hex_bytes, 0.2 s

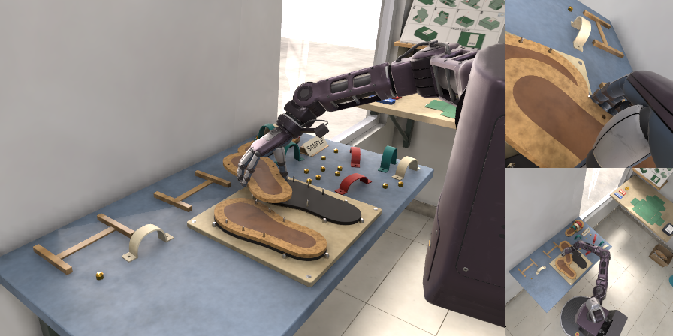R 35 449 860, -6 99 -9, -94 -8 -33, 81, tips 12 -10 103, 17 88 104, 3 87 105, -11 89 102, -23 82 89. Base. Camera 513, 1 44 90, 100 -2 0

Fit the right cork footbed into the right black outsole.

8E36827F482E83C56522D800800800800800800800800800800800800800800800800800800
